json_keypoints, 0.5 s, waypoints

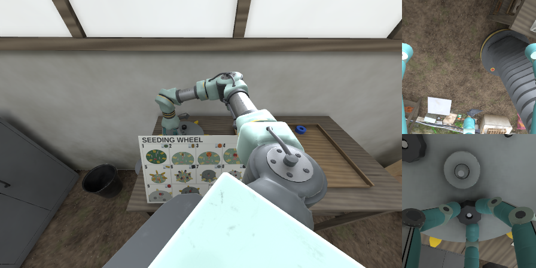R 529 -361 886, 0 0 -100, -55 84 0, 25, tips 0 -21 146, 20 6 146, -13 13 146. L 497 190 1209, 0 0 -100, 0 -100 0, 142, tips 0 82 147, 71 -41 147, -71 -41 147. Base. Head -50 46. Camera 79 -62 1444, 44 -53 -72, -77 -64 0
{"right": {"points": [528.3, -360.8, 1006.3, 540.8, -379.2, 886.3, 516.3, -341.9, 886.4], "thumb": [0.0, -20.8, 146.1], "index": [20.2, 6.0, 146.1], "middle": [-13.5, 13.4, 145.9]}, "left": {"points": [496.7, 189.9, 1328.8, 496.5, 108.8, 1208.8, 496.6, 270.9, 1208.8], "thumb": [0.0, 82.0, 146.6], "index": [71.1, -41.1, 146.5], "middle": [-71.1, -41.0, 146.5]}, "base": [0.0, 0.0, 0.000], "head": [-0.873, 0.802]}

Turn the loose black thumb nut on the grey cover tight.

{"right": {"points": [527.3, -361.5, 1006.7, 535.0, -374.0, 886.6, 519.5, -348.5, 886.7], "thumb": [0.0, -7.0, 139.9], "index": [-2.3, 5.2, 137.3], "middle": [-2.7, -6.0, 136.2]}, "left": {"points": [496.5, 189.7, 1329.0, 496.3, 108.7, 1209.0, 496.4, 270.8, 1209.0]}, "base": [-0.3, -0.2, 0.000]}
